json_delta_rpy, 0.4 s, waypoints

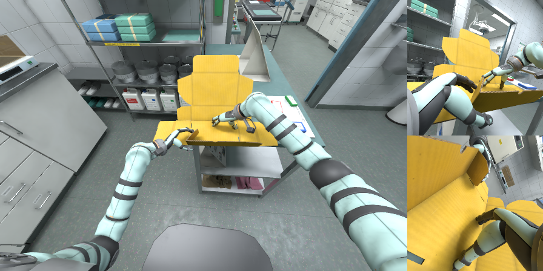R 586 -33 872, 26 -1 -96, 12 99 2, 81, tips 13 -10 103, 18 91 104, 4 90 105. L 471 98 896, 12 -90 -43, -98 -4 -19, 61, tips 13 -3 104, 18 -77 105, 4 -76 105. Base. Camera 145 10 1345, 62 8 -78, 11 -99 -2

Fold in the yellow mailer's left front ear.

{"right": {"position": {"x": 0.0, "y": -0.7, "z": -12.2}, "rotation": {"roll": -0.1, "pitch": 0.5, "yaw": 0.1}, "grip": 0.91, "thumb": {"thumb_x": 5.2, "thumb_y": 14.2, "thumb_z": 3.7}, "index": {"index_x": 0.3, "index_y": 2.9, "index_z": -2.0}, "middle": {"middle_x": 2.7, "middle_y": -8.0, "middle_z": 1.2}}, "left": {"position": {"x": 4.8, "y": 0.0, "z": -0.6}, "rotation": {"roll": 0.0, "pitch": 0.1, "yaw": 0.0}, "grip": 0.50, "thumb": {"thumb_x": 0.1, "thumb_y": -15.1, "thumb_z": 0.0}, "index": {"index_x": 0.0, "index_y": 1.0, "index_z": 0.1}, "middle": {"middle_x": 0.0, "middle_y": 12.9, "middle_z": 0.0}}, "base": {"forward": 0.1, "left": 0.1, "turn_left": 0.0}}
